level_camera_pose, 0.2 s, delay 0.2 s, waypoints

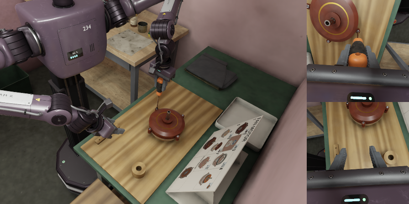R -89 714 540, 48 74 47, 70 0 -71, 52. L 89 696 773, 0 100 0, -78 0 62, 32. Base. Camera 924, 6 72 69, 100 -8 0
R478678385548574547570500429052 L522674443500600500422500562032 B500500500

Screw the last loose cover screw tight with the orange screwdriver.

R478679385548574547570500428052 L523675443500600500496500600000
